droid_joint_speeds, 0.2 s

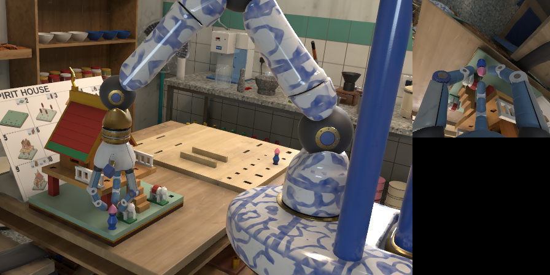R joints -24 31 9 110 -9 38 32, 440 223 93, 3 0 -100, 99 10 3, 30, tips 0 -23 146, 20 11 147, -20 12 147. Torso joints 592. Base. Camera -202 898 555, 50 -81 -30, -84 -54 8

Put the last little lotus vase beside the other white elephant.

[0.23, -0.32, 0.02, 0.17, 0.08, 0.14, -0.22, 0.79, 0.000, 0.000, 0.000, 0.000, 0.000, 0.000, 0.000, 0.000, 0.000, 0.000, 0.000, 0.000, 0.00]
